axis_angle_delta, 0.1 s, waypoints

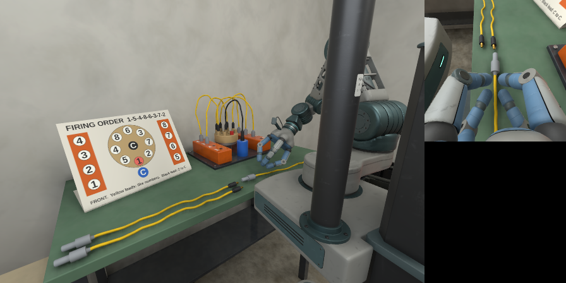R 305 38 61, -9 75 -65, 76 -37 -53, 22, tips 0 -20 158, 21 0 157, 0 20 157, -20 0 157. Base. Camera -284 476 355, 90 -33 -27, -36 -93 -5

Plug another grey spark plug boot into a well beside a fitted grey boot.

position: -0.2 1.8 -1.7; rotation: -0.58 -0.78 0.26 0.7; gripper: 2.5; thumb: 0.0 -0.2 0.0; index: 0.2 0.0 0.0; middle: 0.0 0.2 0.0; ring: -0.1 0.0 0.0
base: 0.1 0.0 0.0
